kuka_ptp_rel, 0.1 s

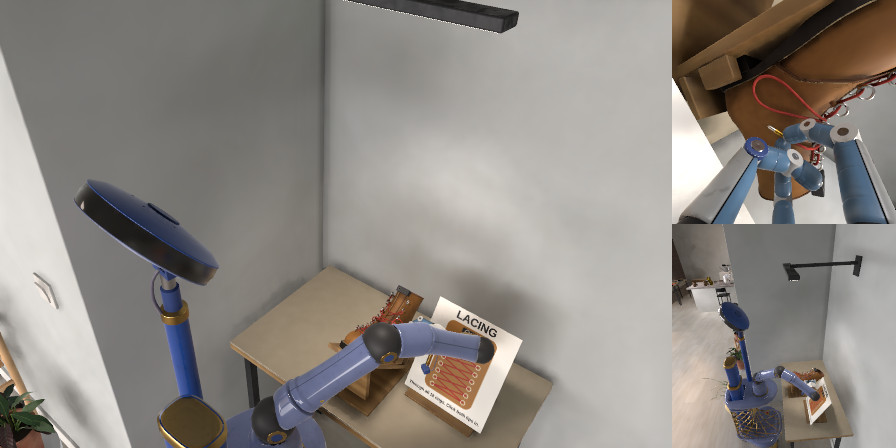R joints 39 45 8 76 49 101 -130, 529 -85 976, 3 93 -38, 1 38 93, 13, tips 0 27 99, 8 3 133, -8 3 132. Torso joints 432. Base. Camera -517 -618 2174, 65 50 -57, 62 -79 2

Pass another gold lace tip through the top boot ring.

PTP_REL {A1 -0.92, A2 -4.34, A3 -1.39, A4 1.00, A5 -3.00, A6 -2.27, A7 1.04}
GRIP(0.0)
